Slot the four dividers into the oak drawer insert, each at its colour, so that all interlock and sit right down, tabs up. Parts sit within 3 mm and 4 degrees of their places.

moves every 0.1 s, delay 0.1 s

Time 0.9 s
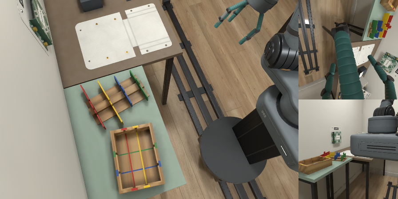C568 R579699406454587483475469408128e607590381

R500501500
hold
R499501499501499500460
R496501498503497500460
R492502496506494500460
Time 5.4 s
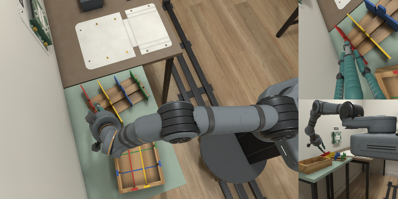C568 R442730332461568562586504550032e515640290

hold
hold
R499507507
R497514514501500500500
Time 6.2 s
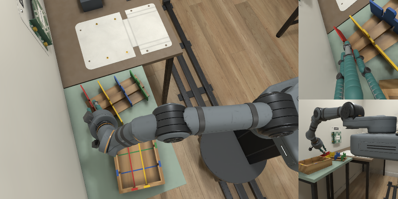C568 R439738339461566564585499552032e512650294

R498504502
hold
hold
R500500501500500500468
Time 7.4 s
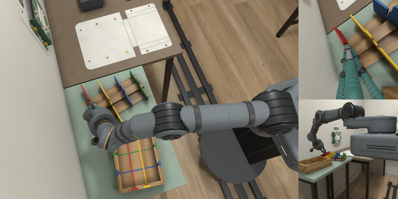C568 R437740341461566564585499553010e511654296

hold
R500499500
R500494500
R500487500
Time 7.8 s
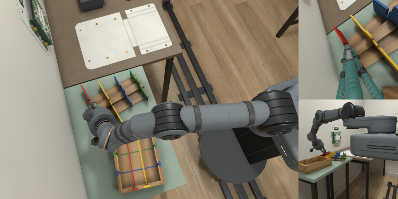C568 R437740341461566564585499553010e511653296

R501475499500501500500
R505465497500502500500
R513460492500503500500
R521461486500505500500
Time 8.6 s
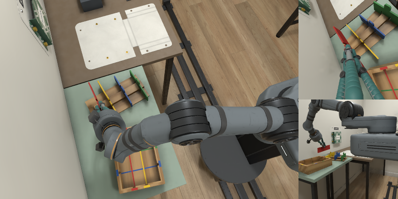C568 R453717330466566567589500546010e519629288

R538501464501507499500
R534501462500506499500
R530501461500506499500
R526500459500506499500
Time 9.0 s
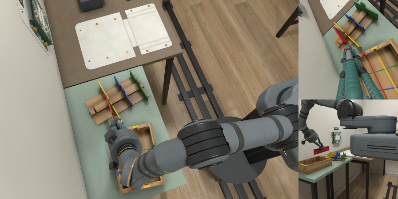C568 R468717314472566569592500538010e526624275

R521501457500506500500
R516501456500506500500
R512502458500506499500
R510503461500506499500
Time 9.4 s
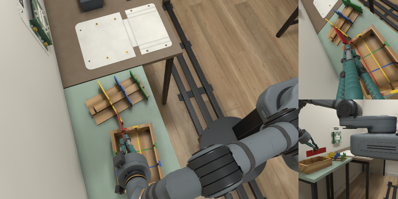C568 R477717296478566572595500530010e531626262

R507509470500505500500
R505513478500504500500
R502514489500504500500
R500511496
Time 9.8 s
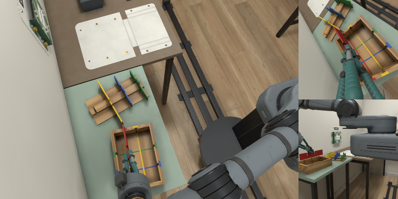C568 R480721284484566573597499522010e533635253

hold
R500501500
hold
hold
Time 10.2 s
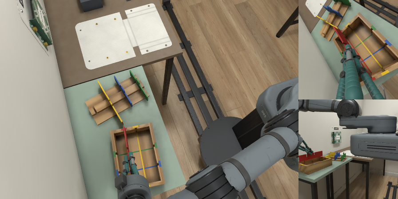C568 R480723283485566573598499521010e532639252

hold
R499502500
R498504500501499501500
R498505500
R499506500
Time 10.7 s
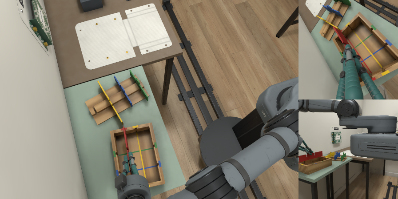C568 R479724283484566574598500522010e532640252

R500506500
R500506500
R500505500
R500505500
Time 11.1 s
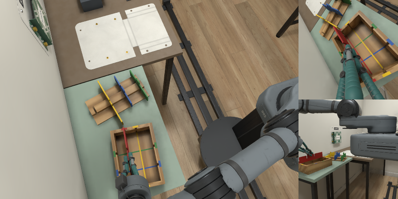C568 R479726283483565574598500522010e532642252

R500506500
R500506500
R500506500
R500505500
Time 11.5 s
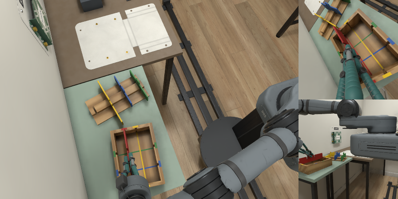C568 R479729283483565574598500522010e531644251

R500505500
R500506500
R500506499
R500505499
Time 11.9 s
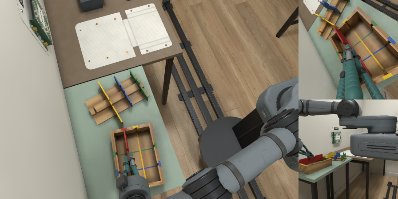C568 R479731284483565574598500522010e531646251

R500505500
R500506500
R500506500
R500506500
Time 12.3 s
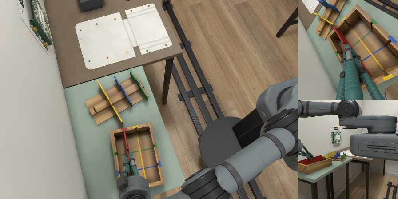C568 R479734283483565574598500522010e531648251

R500506500
R500506500
R500505500
R500505500
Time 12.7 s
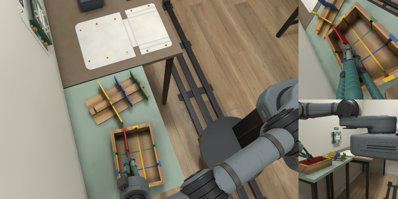C568 R479736283483565574598500522010e530650251

R500504500
hold
R500501500
hold
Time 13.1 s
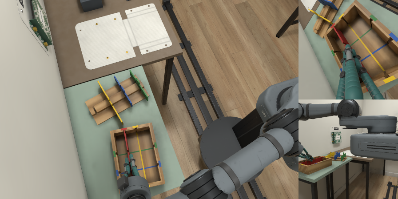C568 R479738283483566574597500522010e530651251

hold
R500501500500500500510
R500501500500500500507
hold
hold
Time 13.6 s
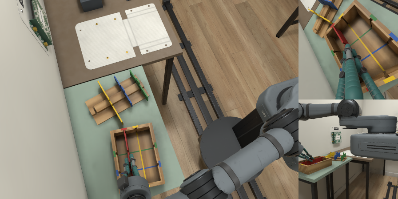C568 R479738283483566573597500522017e530651251

R500497499
R501491497
R502482494500499500500
R502471491500495500500
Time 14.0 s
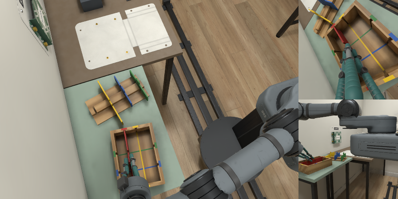C568 R479736283483566574597500522017e531650251

R502468490500490500515
R501474493500485500500
R501485496500483500500
R500494499501482500500
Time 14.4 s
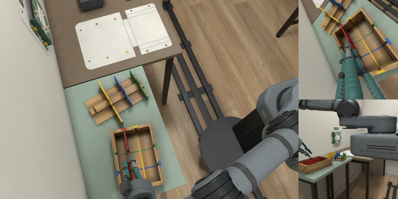C568 R480725279473566570593500536023e536635249

R500499500501481500500e511479502
R501500500500481500500
R502500500500481500500
R501500501500481499500
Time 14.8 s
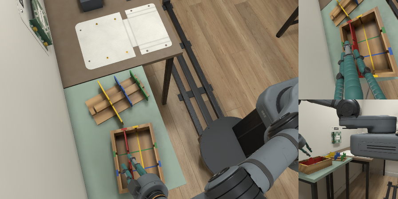C568 R480723279454566559579500561032e540624250

R500500501500481499500
R500500500500481500500
R501499500500481500500
R501499500500481500500
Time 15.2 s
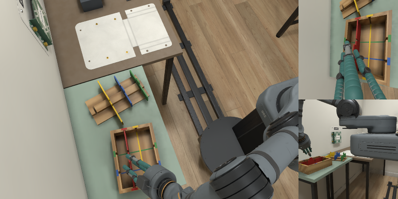C568 R480723279439566544558500581032e541618255

R500500500501481499500
R500501499500481499500
R501500499500481500500
R501500499500481500500
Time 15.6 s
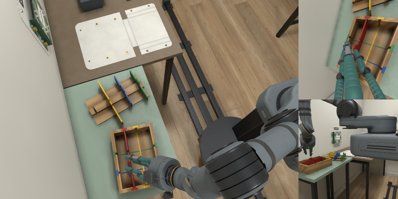C568 R481723278430567525533500594032e538615262

R501500499500481500500
R501501500500481499500
R501501500500481499500e488500535
R502500500500480500500
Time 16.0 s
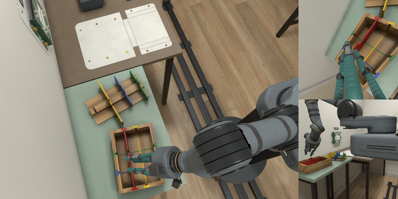C568 R482723278426567504505500600032e532615273

R503500499500480500500e493501541
R502500500500481500500
R501500500500480500500e494499541
R502500500500480499500
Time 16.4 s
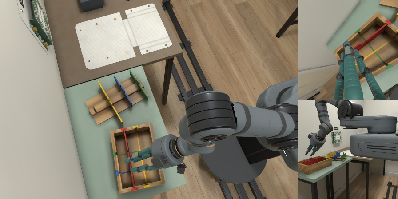C568 R483723277428567483476500597032e529615289

R502500501500480499500
R502500500500480500500
R502500500500481500500
R502500500500481500500
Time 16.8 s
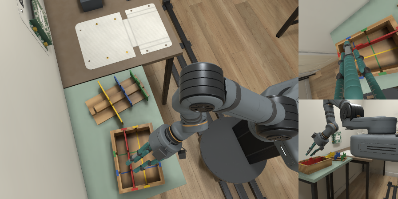C568 R485723277437568463449500586032e526615304

R502500500501480500500
R503501500500480500500e504499521
R504500500500480500500
R506501499501480500500
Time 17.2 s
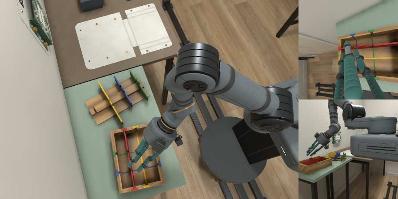C568 R485723277450568446427500568032e525614315

R504501500500481499500
R503500501500481499500
R504499499500481500500
R505499498500481500500
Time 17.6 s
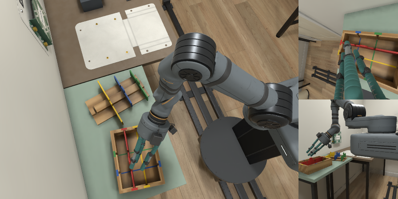C568 R487723277468568434410500544032e523615322

R505500499500481500500
R504500501500481500500
R505500500500481500500
R505500500500481500500
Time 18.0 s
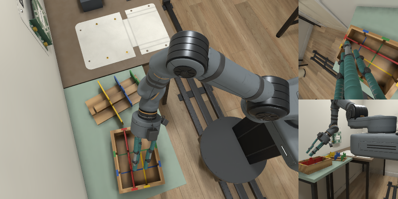C568 R489723277488568428401500517032e520618325

R505500500500481501500
R504500501500481501500
R504500500501481500500
R504500500501481500500
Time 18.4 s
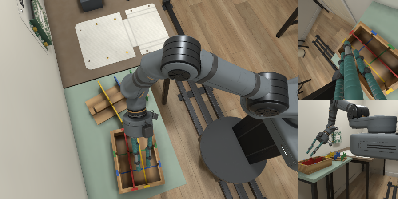C568 R491723277509569428401499487032e517623325

R504500500500481500500
R503500500500482500500
R502500501500484501500
R502500500500489501500
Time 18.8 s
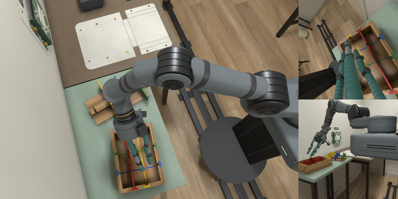C568 R493723278529569434409500460032e513631322

R501500500500494500500
hold
hold
hold
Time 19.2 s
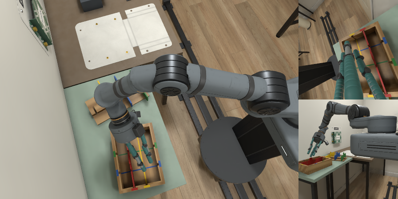C568 R493723278536570438414500449032e512635320

R500500500 B500495500
B500487500
B500476500
B500466500
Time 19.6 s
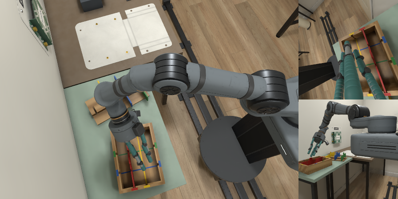C568 R493723280536570438414500450032e511634323

B500457500
B500450500
B500444500
B500439500
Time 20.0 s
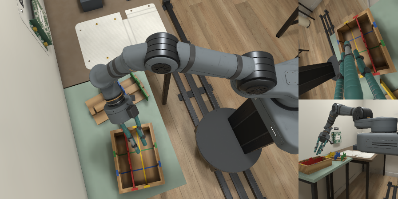C568 R487723297536570438414500450032e505634340

B500435499
B500433499
B501433500
B501434500
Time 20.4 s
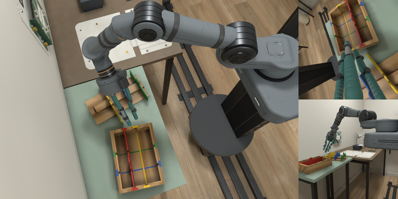C568 R478723324536570438413500450032e496634366

B500437500
B500441500
B500447500
B500454500
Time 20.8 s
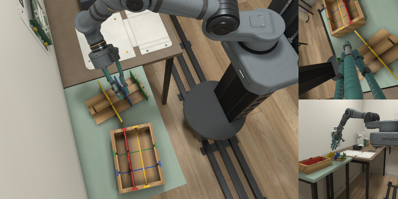C568 R468723351536569438413500450032e487634393

B500462500
B500471500
B500480500
B500491500
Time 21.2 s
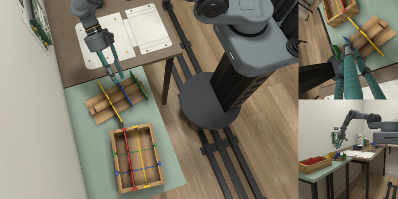C568 R463723367536569438413500450032e481634409

hold
hold
hold
hold
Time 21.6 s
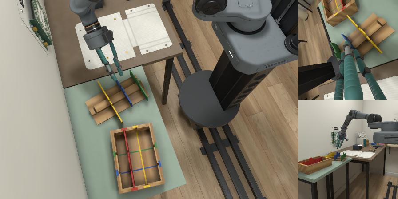C568 R462723368536570438413500450032e481634411

R500511501500499500500
R501521499
R504522493500498499500
R506520487
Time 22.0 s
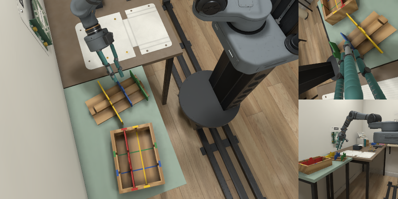C568 R462728369537569438414500449032e480638411

R509522482
R511523481
R509518486
R505511492
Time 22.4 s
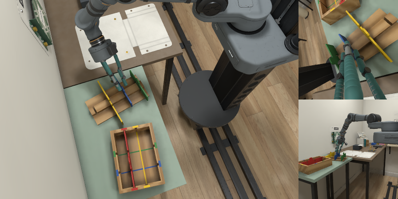C568 R466737362538569439415501448032e478644406

R502505497
R501501499
hold
R500500500500499500468
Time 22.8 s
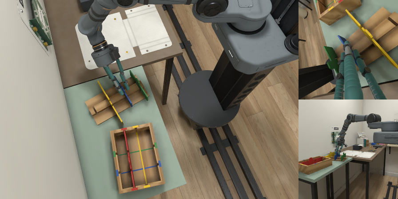C568 R468740360538569439415501448032e478645405

R500500500
hold
hold
hold
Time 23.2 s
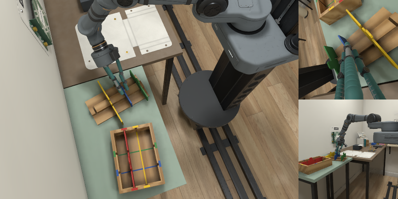C568 R468740360539569439415501447021e478645404

hold
hold
hold
hold
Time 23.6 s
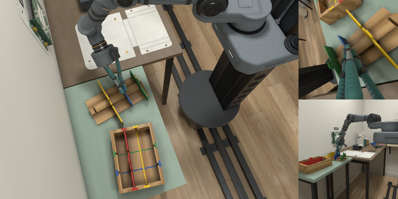C568 R468740360539569439415501447011e478645404

hold
R500499500
R500494500
R500487500500501500500
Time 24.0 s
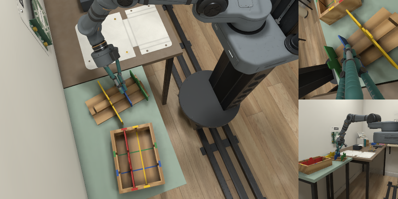C568 R468740360539569439415501447010e478645404

R500476499500502500500
R501465497500504500500
R502460492500510500500
R503461485500515499500
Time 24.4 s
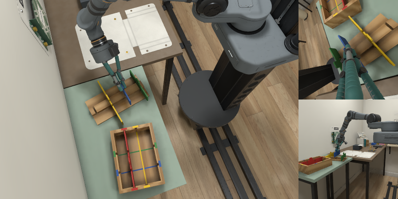C568 R467730359536570438413500450010e481635405

R504471477499517499500
R505483471499517499500
R506493468499518499500
R507498467500518500500
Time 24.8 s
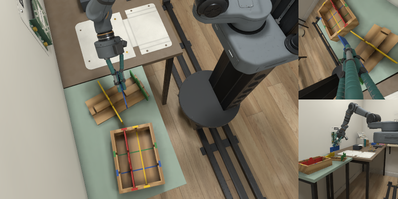C568 R469718350519569431404500473010e488618401

R508500467500518500500
R508500468500518500500
R507500468500519499500
R506500467500519499500
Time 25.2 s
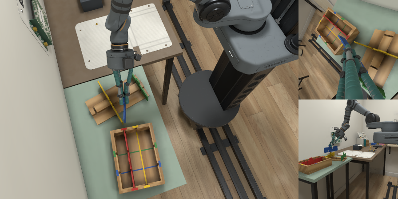C568 R472717335499569428400500501010e494611391

R506500467500519500500
R507500467500519500500
R506500467500519500500
R506500468500519500500
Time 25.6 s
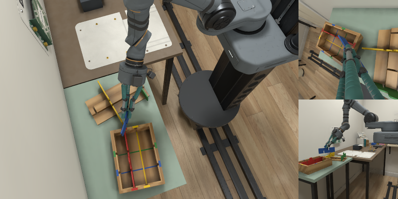C568 R476717321480569431404501529010e501608374

R506500468500519500500
R506499468500519501500
R507499467500519501500
R507499467500520500500
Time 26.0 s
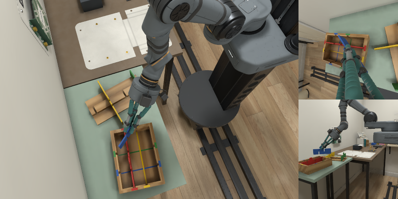C568 R479717307462570439416501554010e512607354

R506499467500520500500
R507499467500520501500
R507499466499519501500
R508499467499519500500
